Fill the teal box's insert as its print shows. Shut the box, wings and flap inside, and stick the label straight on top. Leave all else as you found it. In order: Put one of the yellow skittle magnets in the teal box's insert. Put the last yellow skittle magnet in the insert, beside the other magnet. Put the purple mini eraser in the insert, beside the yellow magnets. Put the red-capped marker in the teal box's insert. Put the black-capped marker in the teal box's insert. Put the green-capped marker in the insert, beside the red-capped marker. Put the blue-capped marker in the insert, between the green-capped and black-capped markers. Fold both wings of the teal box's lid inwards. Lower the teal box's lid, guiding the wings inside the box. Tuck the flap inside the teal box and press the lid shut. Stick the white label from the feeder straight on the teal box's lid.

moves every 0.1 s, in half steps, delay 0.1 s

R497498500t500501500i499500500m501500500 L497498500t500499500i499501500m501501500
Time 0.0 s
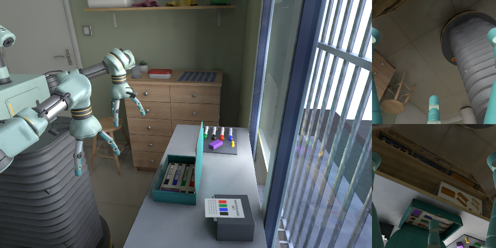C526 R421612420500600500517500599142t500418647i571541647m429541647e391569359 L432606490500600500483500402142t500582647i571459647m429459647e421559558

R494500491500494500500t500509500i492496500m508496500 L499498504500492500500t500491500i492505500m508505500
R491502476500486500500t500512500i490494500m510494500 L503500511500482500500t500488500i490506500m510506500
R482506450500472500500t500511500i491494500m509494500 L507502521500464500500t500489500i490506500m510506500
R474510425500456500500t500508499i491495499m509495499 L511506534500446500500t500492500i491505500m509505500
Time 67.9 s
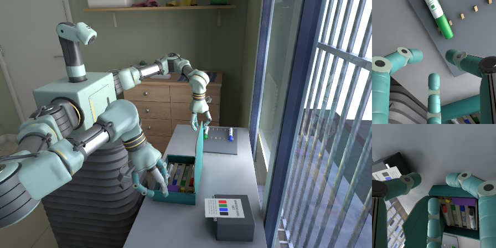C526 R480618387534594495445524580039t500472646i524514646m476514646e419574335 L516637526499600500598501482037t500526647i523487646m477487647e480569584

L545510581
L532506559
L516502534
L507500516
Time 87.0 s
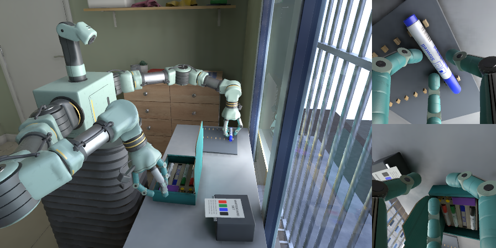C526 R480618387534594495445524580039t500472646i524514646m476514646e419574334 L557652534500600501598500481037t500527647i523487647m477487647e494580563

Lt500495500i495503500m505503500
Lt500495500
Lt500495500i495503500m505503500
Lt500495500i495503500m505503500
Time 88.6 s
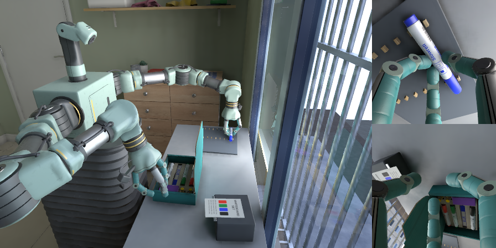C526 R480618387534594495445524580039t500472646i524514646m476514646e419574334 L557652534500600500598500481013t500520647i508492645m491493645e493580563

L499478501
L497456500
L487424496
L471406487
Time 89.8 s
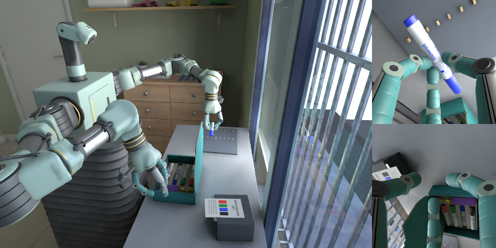C526 R480618387534594495445524580039t500472646i524514646m476514646e419574334 L527635517501600500598499482012t500520647i508493645m491493645e487568574

L370496426
L373498420
L386498408
L400498396e540500417
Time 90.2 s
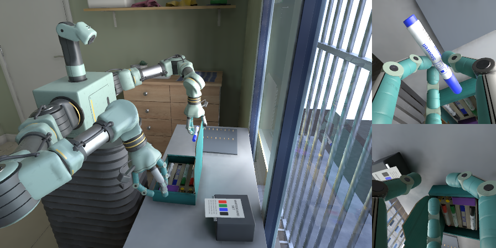C526 R480618387534594495445524580039t500472646i524514646m476514646e419574334 L506635505501600500598499482012t500520647i508493645m491493645e488569573

L421498381500498500500
L440498369
L457498361
L467498357
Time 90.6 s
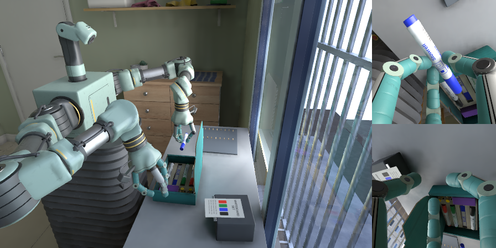C526 R480618387534594495445524580039t500472646i524514646m476514646e419573335 L494635485501600501599500483012t500520647i508493645m491493645e495569558

L474498361
L477500367
L479510386
L482524409
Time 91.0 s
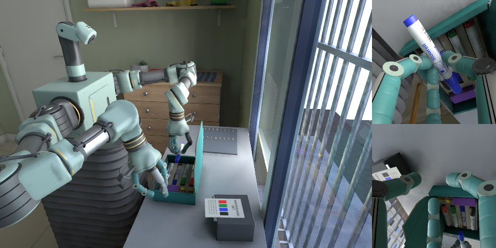C526 R480619387534594495445524580039t500472646i524514646m476514646e419573335 L490635463500600501599500483012t500520647i508493645m491493645e499569534

L487540438
L491554459
L493556476
L493550484
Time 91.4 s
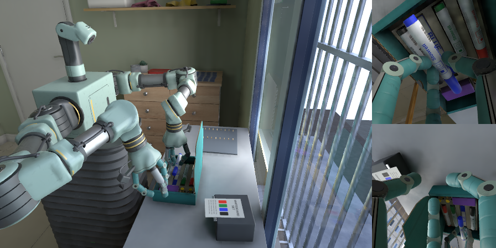C526 R480618387534594495445524580039t500472646i524514646m476514646e419573335 L488642452500600501599500483012t500520647i508493645m491493645e500574521

L493532493
L496516499
hold
hold
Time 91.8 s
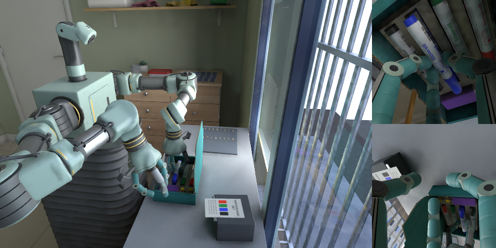C526 R480618387534594495445524580039t500472646i524514646m476514646e419573335 L487648450500600500599500483012t500520647i508493645m491493645e500578519

hold
L499498501
L499500501
L500502503
L500506506497500500500
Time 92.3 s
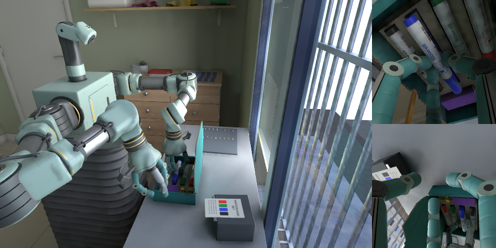C526 R480618387534594495445524580039t500472646i524514646m476514646e419573335 L487648450500600500599500483012t500520647i508493645m491493645e500579519

L500508506
L499508504
L499506501
hold
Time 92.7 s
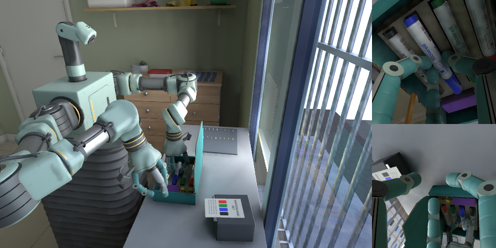C526 R480618387534594495445524580039t500472646i524514646m476514646e419573335 L488650451500600499599500483012t500520647i508493645m491493645e500580520

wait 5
L499498504
hold
hold
hold
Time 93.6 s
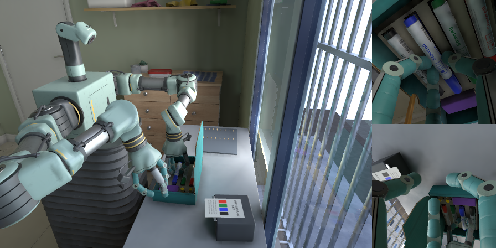C526 R480618387534594495445524580039t500472646i524514646m476514646e419573335 L488650451500600499599500483012t500520647i508493645m491493645e500580520

R496496504499494501500 L499496501t500494498i498504498m502503499
R493496507499488504500 Lt500498499i499502499m501501499
R490496510497478508500 Lt500501500i501500500m499500500
R488494514496472510500 L499494501t500502500i502499500m498499500
R487494515496464513500 L499480501t500503500i503498500m497498500
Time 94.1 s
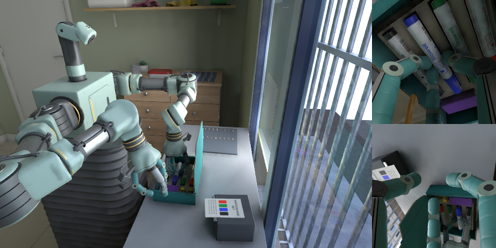C526 R479618388533594496440524577039t500472646i524514646m476514646e419573335 L488650451500600499599500483013t500521647i508492645m491492645e500580520

R486494517496460513500 L499462504t500504499i504498500m496498500
R484494518494458514500 L500436517t500503500i509496501m493497501
R483494520494456514500 L501418533t500500499i509497501m493497501
R483494520494456514500 L505408559503500500500t500503500i511496501m490496502
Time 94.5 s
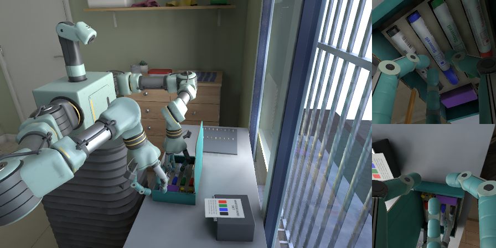C526 R477618390526597500424521562039t500472646i524514646m476514646e420572335 L488645451500600499599500483022t500525647i512490645m487490645e500577520

R483494520494456514500 L510408582i508497501m492497501
R483494520494456514500 L512414599
R483494520494456514500 L511420609500502500500i503499500
R483494520495456515500 L500428612500512500500
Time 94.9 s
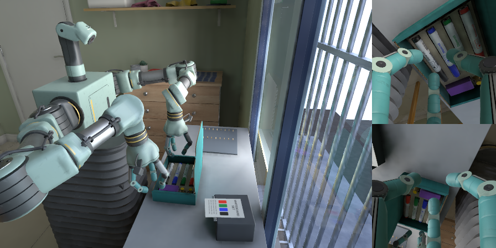C526 R475618393518598502410516541039t500472646i524514646m476514646e423570336 L489631462500600500599500483038t500528647i522486647m477487646e499567532

R484494518495456515500 L487438610500526500500
R484494518494456514500 L474448600501534501500
R484494518494456514500 L469456591501536501500
R484494518494460514500 L472466572501530501500
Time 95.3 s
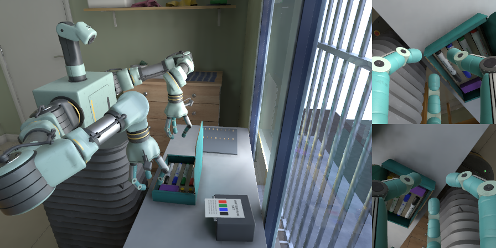C526 R472617395509600503402509517039t500472646i524514646m476514646e426569338 L489621479501600500596499473039t500528647i524486646m476486647e495559549

R486494517496464513500 L476476553500522500500
R488496514496472510500 L485486531500514500500
R491496508496480507500
R494498506499488504500 L497496506
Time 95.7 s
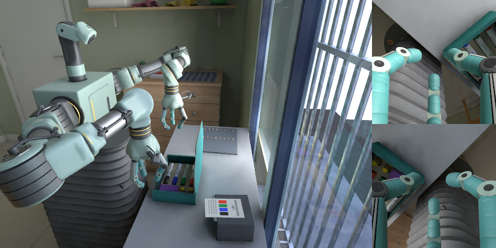C526 R470617398502600501400502496039t500472646i524514646m476514646e430566340 L485617489500600500591499459039t500528647i524486646m476486647e491556559

hold
hold
hold
R508496500500492500500 L506498503500504500500
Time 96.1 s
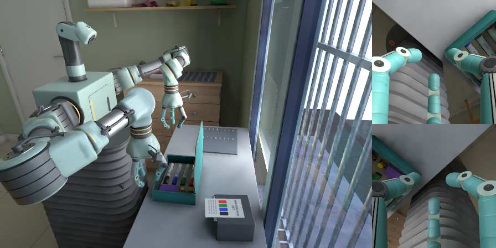C526 R469617398500600500400500491039t500472646i524514646m476514646e431566340 L485617490500600500591500458039t500528647i524486646m476486647e491556560

R521496496500486500500 L517498500500510500500
R540498492499474499500 L535498499500522500500
R555498488499464499500 L552498497500534500500
R567498486499456499500 L568498495500542500500
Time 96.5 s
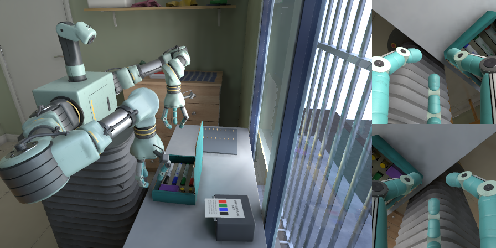C526 R473617397500600500402500482039t500472646i524514646m476514646e432566341 L488617490500600500588500452039t500528647i524486646m476486647e491556560

R575496483500452500500 L576498496500548500500
R578498483500450500500 L579498496500550500500
R580498482500450500500 L581498494500552500500
R578498483499448499500 L581498494499552499500
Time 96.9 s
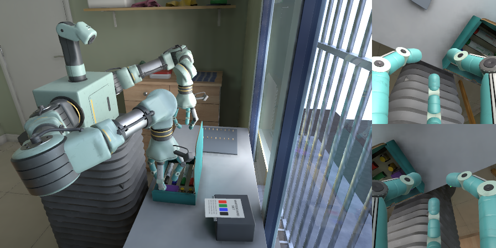C526 R485617395500600500410500457039t500472646i524514646m476514646e436564343 L500617488500600500572500431039t500528647i524486646m476486647e491555558

R578496483499448499500 L579498496499552499500
R574496487499448499500 L575498494499552499500
R569498494499452499500 L568498487499548499500
R562498527 L552498458
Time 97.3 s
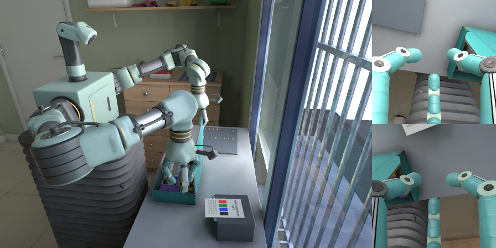C526 R498617392499600500426500433039t500472646i524514646m476514646e442562347 L513617487500600500550500413039t500528647i524486646m476486647e492554555

R554498562500488497500 L531498426501512499500
R541498594501510499500 L510498401501490499500
R528500604501526499500 L495498394501474499500
R516498585500538500500 L490498415499462499500
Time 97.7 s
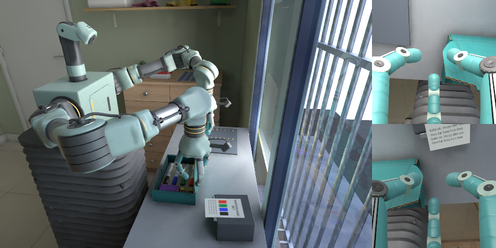C526 R507617401500600500430500429039t500472646i524514646m476514646e451561355 L519617476500600501544501410039t500528647i524486646m476486647e495553544

R509498558500546500500 L491498445499454499500
R507496533500550500500 L496498470499450499500
R505496520500552500500 L497498483499448499500
R504496513500552500500 L500498489499448499500
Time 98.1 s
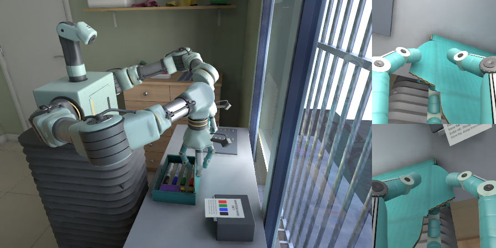C526 R509617410500600500415500448039t500472646i524514646m476514646e458562361 L518617466500600500565500424039t500528647i524486646m476486647e496554533

R503498511500552500500 L500498492500448500500
R498498510500550500500 L497498494500450500500
R497498508499546499500 L496498499500454500500
R496498504499540499500 L494498500500462500500
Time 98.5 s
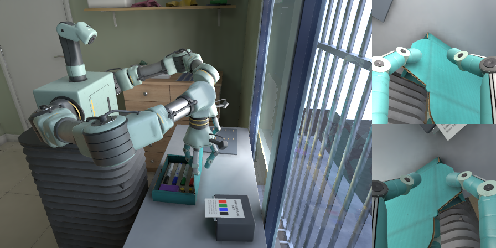C526 R510617412500600500404500471039t500472646i524514646m476514646e459563362 L518617465500600500582500443039t500528647i524486646m476486647e496555532

R494496503500532500500 L494496503500468500500
R493496501500530500500 L494496503500470500500m499501500
R492496500500530500500m499499500 L493498504499468499500
R490498501500536500500i498502500 L491498503499464499500i498498500
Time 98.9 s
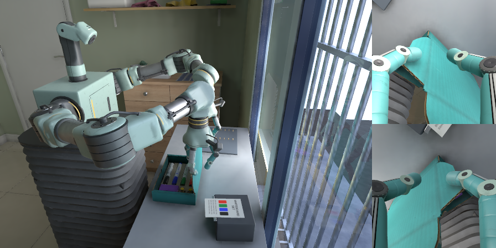C526 R509617412500600500400500493040t500472646i526512647m476515647e459564362 L518617465500600500592500462041t500528647i526488646m476484647e497556532

R490498501500538500500m499498500 L490498504500460500500m499503500
R491498503500536500500i497503500m499497500 L490498504500464500500m499504500
R493496504500532500500i497504500m499496500 L490498501500468500500i496496500m498505500
R493496507500530500500i496505500m498495500 L492498500500470500500m498506500
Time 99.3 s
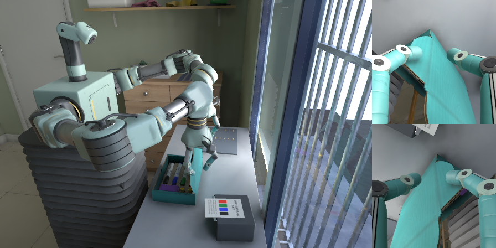C526 R508617411500600500401500512041t500472646i526512647m477517647e459565361 L517617465500600500598500481041t500528647i526489647m477483647e497556533

R491496508500532500500 L490496498500468500500i496494500
R491498511500534500500i495505500m498494500 L490496496500466500500i495494500m498506500
R491498514500534500500i495506499m498494500 L489496494500464500500m497506500
R493496513500532500500i494506499 L489496491500468500500i495493500m497506500
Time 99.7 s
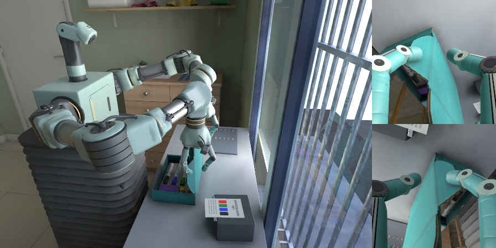C526 R507617412500600500404500527041t500472646i526512647m477515647e459565361 L516617465500600500600500495040t500528647i526488647m477484647e497557533

R494496514500528500500m497495500 L489498491500472500500m496506500
R495496518500526500500i494506499m496496500 L489498486500474500500i495492500
R495498524500524500500 L489498483500476500500i495492500m495505500
R497498528i494505499 L489498477500482500500i495491500
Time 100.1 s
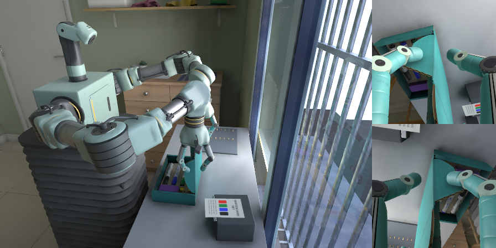C526 R506617413500600500409500542039t500472646i526513647m477513646e460566361 L514617464500600500599500512039t500528647i525488647m478486646e497557532

R500498528i494505499m496497500 L491498476m494505500
R500496523i494505499m496498500 Li495492499m495504500
Ri494505499 L496496487m496502500
Rm498501500 L497496494i495497498m497501500
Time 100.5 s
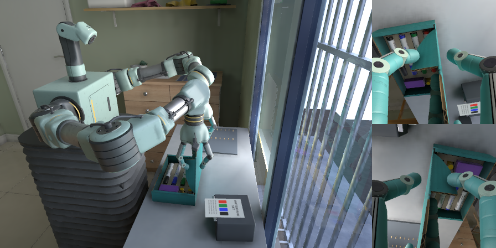C526 R506617417500600500413500549040t500472646i524516647m474511646e461567363 L513617460500600501598500519042t500528647i524482647m474490646e497558529

Ri495503499 Lm497500500
Ri495501499m501502500 Li495499498m498500500
Rm502502500 Li495500498
Ri496500499m503502500 Li495501498m500499500
